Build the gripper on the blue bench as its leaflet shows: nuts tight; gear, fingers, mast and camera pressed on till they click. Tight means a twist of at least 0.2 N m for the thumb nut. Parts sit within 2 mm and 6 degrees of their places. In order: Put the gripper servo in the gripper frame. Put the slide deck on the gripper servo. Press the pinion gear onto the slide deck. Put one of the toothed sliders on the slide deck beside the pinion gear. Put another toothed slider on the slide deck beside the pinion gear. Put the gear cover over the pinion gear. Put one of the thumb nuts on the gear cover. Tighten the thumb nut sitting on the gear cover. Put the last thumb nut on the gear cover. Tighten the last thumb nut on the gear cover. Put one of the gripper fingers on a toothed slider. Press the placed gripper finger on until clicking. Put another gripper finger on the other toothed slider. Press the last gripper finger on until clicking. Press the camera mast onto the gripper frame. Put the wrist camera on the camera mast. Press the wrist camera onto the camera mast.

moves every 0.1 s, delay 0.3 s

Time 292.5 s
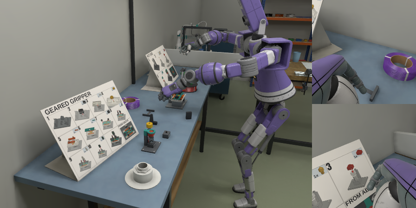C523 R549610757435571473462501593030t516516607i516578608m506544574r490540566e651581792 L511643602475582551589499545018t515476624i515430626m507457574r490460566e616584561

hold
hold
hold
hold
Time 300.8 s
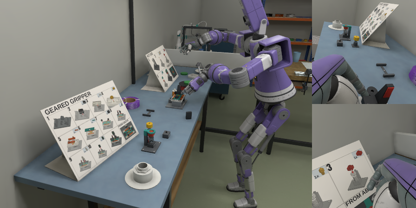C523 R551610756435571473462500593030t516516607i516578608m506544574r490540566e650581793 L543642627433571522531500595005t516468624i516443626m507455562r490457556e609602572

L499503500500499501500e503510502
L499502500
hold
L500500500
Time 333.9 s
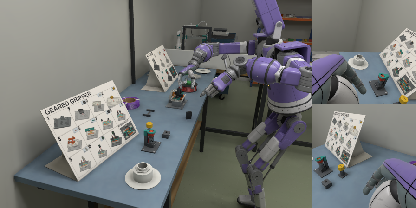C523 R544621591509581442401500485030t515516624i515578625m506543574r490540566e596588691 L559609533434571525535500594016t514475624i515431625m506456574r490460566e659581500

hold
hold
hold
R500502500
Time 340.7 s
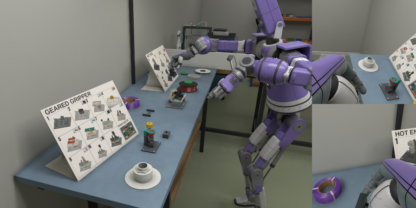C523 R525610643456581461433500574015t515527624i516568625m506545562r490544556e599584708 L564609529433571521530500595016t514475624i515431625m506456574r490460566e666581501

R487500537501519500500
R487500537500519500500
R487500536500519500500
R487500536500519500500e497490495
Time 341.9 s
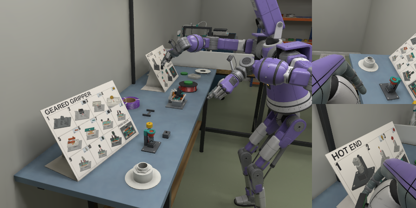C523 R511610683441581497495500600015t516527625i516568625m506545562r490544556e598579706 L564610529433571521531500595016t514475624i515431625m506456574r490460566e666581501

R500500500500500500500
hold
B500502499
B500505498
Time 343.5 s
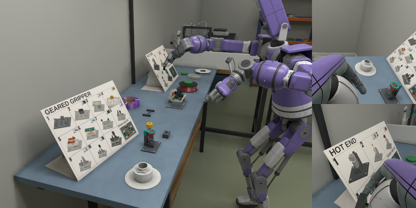C523 R515610675441581502503500600015t516527625i516568625m506545562r490544556e603579693 L558609518434571526537500593016t514475624i515431625m506456574r490460566e658581484

B501538482
B500538482
B500538481
B501539480
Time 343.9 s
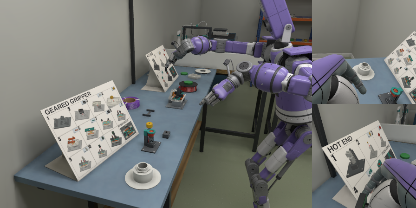C523 R518610669441581505508500600015t516527625i516568625m506545562r490544556e606579683 L552609510436571529542500591016t514475624i515431625m506456574r490460566e651581471

B501540480
B501540480
B501539481
B501539481
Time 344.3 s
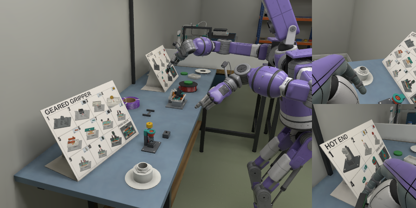C523 R521610662442581508514500599015t516527625i516568625m506545562r490544556e610579670 L546609501437571533547501588016t514475624i515431625m506456574r490460566e643581457

B501538481
B501537482
B501535483
B501534483
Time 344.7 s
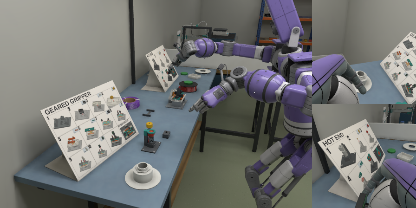C523 R523610654442581511519500598015t516527625i516568625m506545562r490544556e613579657 L539609492439571536552500586016t514475624i515431625m506456574r490460566e633581442

B501532484
B500530485
B500528486
B500525488
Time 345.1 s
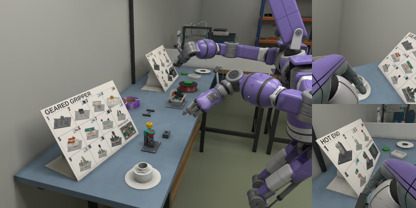C523 R525610647443581514524500597015t516527625i516568625m506545562r490544556e614579646 L532609485441571539556500583016t514475624i515431625m506456574r490460566e623581430

B501522489
B501520490
B500516492
B500514494
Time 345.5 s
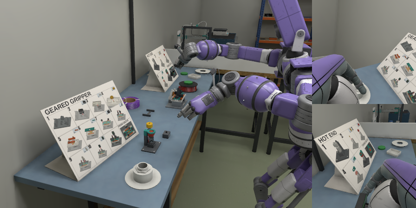C523 R526610641444581517528500596015t516527625i516568625m506545562r490544556e616579637 L527610479443571542559500580016t514475624i515431625m506456574r490460566e615581421

B500510495
B500507496
hold
hold
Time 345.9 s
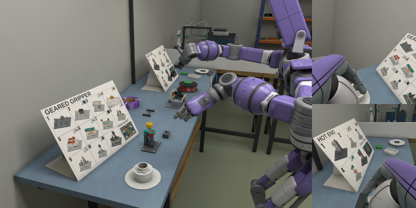C523 R527610638444581518530500595015t516527625i516568625m506545562r490544556e616579631 L524609476444571543561500579016t514475624i515431625m506456574r490460566e610581415

hold
hold
hold
hold
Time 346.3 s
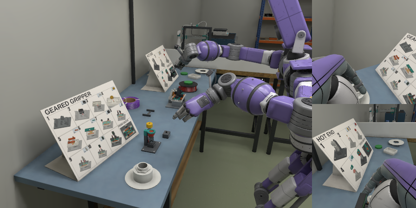C523 R527610638444581518531500595015t516527625i516568625m506545562r490544556e616579630 L523609476444571543562500579016t514475624i515431625m506456574r490460566e609581414

R500508500
R500518500
R500529501
R500536501
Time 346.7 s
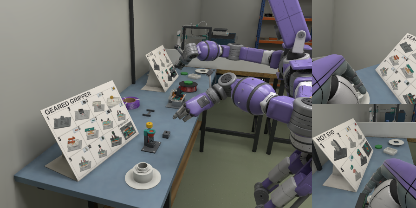C523 R527610638444581518531500595015t516527625i516568625m506545562r490544556e616579630 L523609476444571543562500579016t514475624i515431625m506456574r490460566e609581414

R501533500
R501526500
R500517500
R500511500
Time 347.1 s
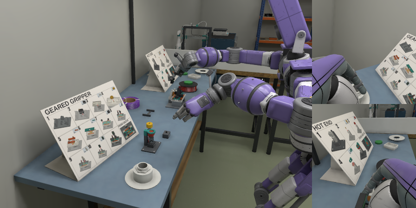C523 R527623638444581518531500595015t516527625i516568625m506545562r490544556e616585630 L523610476444571543562500579016t514475624i515431625m506456574r490460566e609581414

hold
R500501500
hold
hold
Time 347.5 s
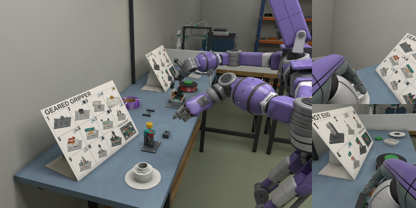C523 R527630638444581518531500595015t516527625i516568625m506545562r490544556e616589629 L523609476444571543562500579016t514475624i515431625m506456574r490460566e609581414

R500502499
R500503498500501501500
R500504498
R500503499
hold
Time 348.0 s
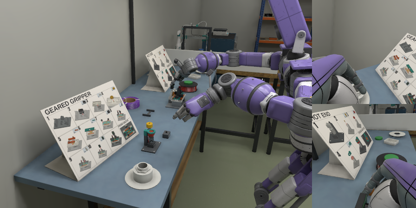C523 R527631638444581518531500595015t516527625i516568625m506545562r490544556e616589629 L523609476444571543562500579016t514475624i515431625m506456574r490460566e609581414

R500501500
hold
hold
R499501500
R499502500
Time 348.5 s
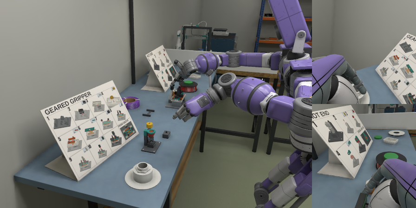C523 R527632638444580519532500595015t516527625i516568625m506545562r490544556e616590629 L523609476444571543562500579016t514475624i515431625m506456574r490460566e609581414

R500504500499499499500
R500506501
R500507501
R500506500
R500503499
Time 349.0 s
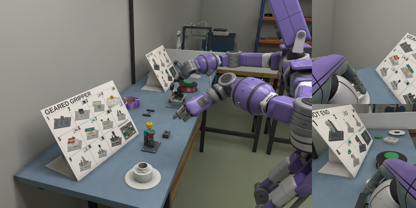C523 R527633638444581518531500595015t516527625i516569625m506545562r490544556e616590629 L523609476444571543562500579016t514475624i515431625m506456574r490460566e609581414

hold
hold
Rt501509498i500491498
Rt500503499i500497499
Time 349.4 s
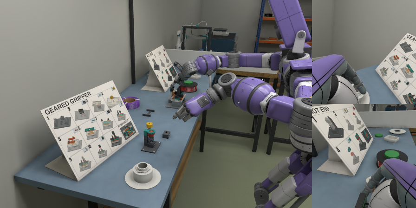C523 R527635638444581518531501595015t516527625i516569625m506545562r490544556e616591629 L523609476444571543562500579016t514475624i515431625m506456574r490460566e609581414

Rt500499500i500501500
Rt500499500i501501500
Rt500498500i500501500
Rt500498500i500502500
Rt500493500i500506500m500499502r500499502
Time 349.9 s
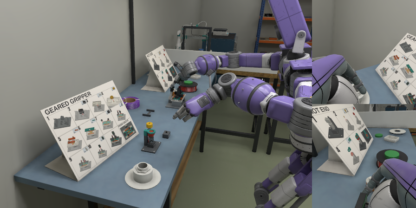C523 R527635638444581518531501595017t516525625i516570625m506545562r490544556e616591629 L523610476444571543562500579016t514475624i515431625m506456574r490460566e609581414

Rt500493500i500506500m500499506r500499505
Rt499495500i499503500r500499505
Rm500500506r500499505
Rm500500506r500499505
Rr500498504
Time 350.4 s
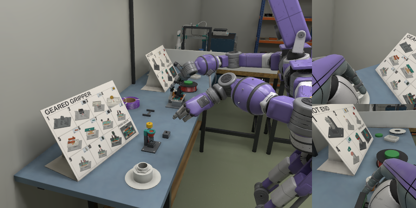C523 R527635638444581517531501595026t516519625i516576625m506544565r490543558e616591629 L523609476444571543562500579016t514475624i515431625m506456574r490460566e609581414

Rr500499503
Rm500500501
hold
R500497500
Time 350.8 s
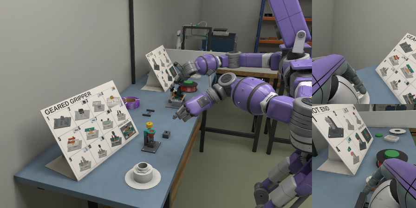C523 R527635638444581517531501595028t515517625i515576625m506544573r490540565e616591629 L523609476444571543562500579016t514475624i515431625m506456574r490460566e609581414

R500493500
R500490500
R500488500500500499500
R498489498499500495500
R496492495497500492500
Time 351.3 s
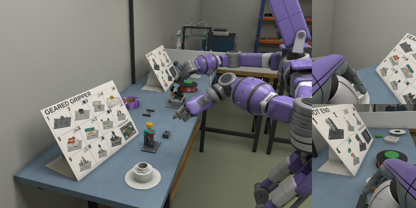C523 R527634638444581518531501595028t515517625i515576625m506544574r490540566e616590629 L523609476444571543562500579016t514475624i515431625m506456574r490460566e609581414

R495495492496500488500
R494497491496500486500
R494497490496500485500
R494499491495500485500
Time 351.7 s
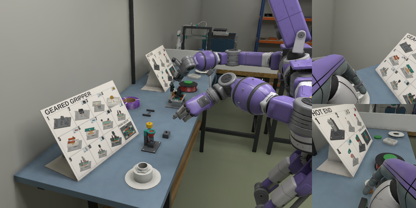C523 R526629636451586515531501595028t515517625i515576625m506544574r490540566e614587627 L523609476444571543562500579016t514475624i515431625m506456574r490460566e609581414

R496499493496500489500
R498499495498500493500
hold
R499500500500500499500
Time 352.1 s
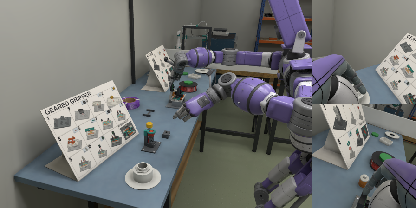C523 R524629632471595509531500595028t515517625i515577625m506544574r490540566e606584616 L523609475444571543562500579016t514475624i515431625m506456574r490460566e609581414

hold
hold
hold
R500501500
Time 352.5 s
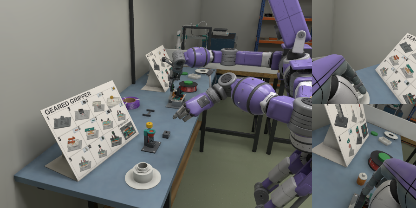C523 R524629631475597508531500595028t515517625i515576625m506544574r490540566e603583611 L523609476444571543562500579016t514475624i515431625m506456574r490460566e609581414

R500503500
R500505500
R500506500
R500507499
R500510499
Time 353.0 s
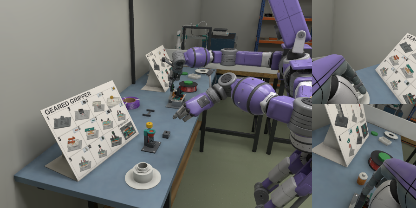C523 R524629631475597508531500595028t515517625i515576625m506544574r490540566e603583611 L523609476444571543562500579016t514475624i515431625m506456574r490460566e609581414

R500512500
R499514500i500500501
R499514500
hold
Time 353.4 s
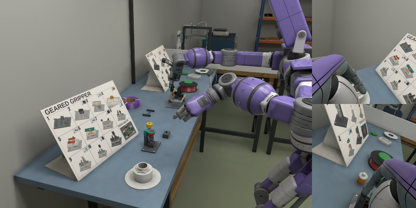C523 R524630631475596509531499595028t515517625i515576625m506544574r490540566e603584611 L523609475444571543562500579016t514475624i515431625m506456574r490460566e609581414

hold
R499511499
R499508499
R499503502i499501501
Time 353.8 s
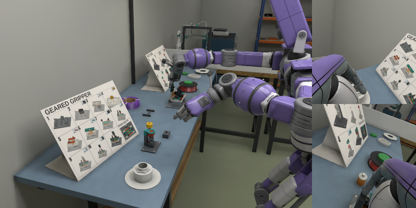C523 R524630631475596511531498595027t515517625i516575625m506544574r490540566e603584611 L523610475444571543562500579016t514475624i515431625m506456574r490460566e609581414

R500499504
R502499508
R504499512
R504499513
